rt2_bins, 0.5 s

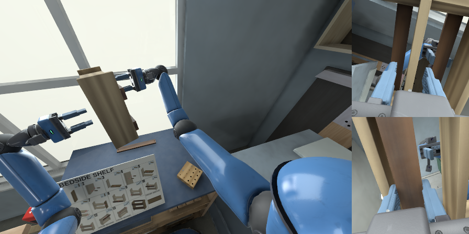R 630 74 1425, -35 94 -2, -17 -8 -98, 39. L 578 213 1329, 41 -91 -4, 17 4 98, 45. Base. Head -18 40. Camera 113 -26 1641, 73 -24 -64, -31 -95 0

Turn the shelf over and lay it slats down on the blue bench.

0 128 128 128 128 128 128 255 123 115 135 123 127 116 133 128 128 128 128 128
